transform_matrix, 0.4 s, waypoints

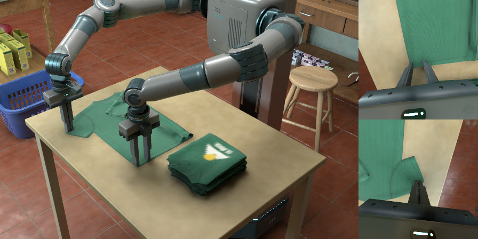R 793 -139 14, 1 0 -100, 100 3 1, 2. L 693 178 15, -1 0 -100, -100 -2 1, 35. Base. Camera 1310 1101 936, -53 -63 -57, -77 64 1
right matrix: -0.027 1.000 0.005 0.793 1.000 0.027 0.003 -0.139 0.002 0.005 -1.000 0.014; gripper: 0.002
left matrix: 0.024 -1.000 -0.005 0.693 -1.000 -0.024 -0.001 0.178 0.001 0.005 -1.000 0.015; gripper: 0.035
base: 0.000 0.000 0.000

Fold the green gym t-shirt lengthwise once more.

right matrix: -0.027 1.000 -0.002 0.792 1.000 0.027 0.001 -0.139 0.001 -0.002 -1.000 0.011; gripper: 0.005
left matrix: 0.023 -1.000 -0.005 0.693 -1.000 -0.023 -0.001 0.177 0.001 0.005 -1.000 0.011
